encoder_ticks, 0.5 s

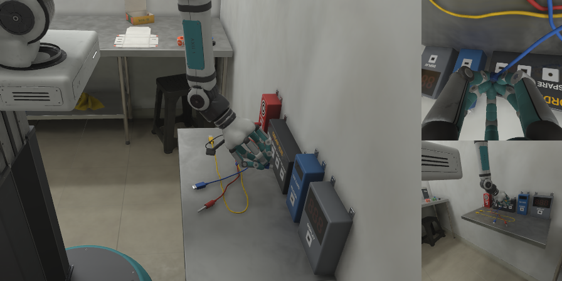R joints -9 55 119 35 -43 -58, 626 -8 900, 69 -29 -67, 68 58 46, 7, tips 0 -17 146, 17 4 145, 6 9 142, -5 6 140, -6 -6 141. Torso joints 825. Camera 398 -819 1511, 8 83 -55, 100 -6 4
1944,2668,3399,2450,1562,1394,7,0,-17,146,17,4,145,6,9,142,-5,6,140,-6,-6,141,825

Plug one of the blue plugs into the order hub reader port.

2045,2672,3406,2090,1563,1421,0,0,0,134,-4,-4,135,-1,-2,133,2,-3,133,3,2,134,825
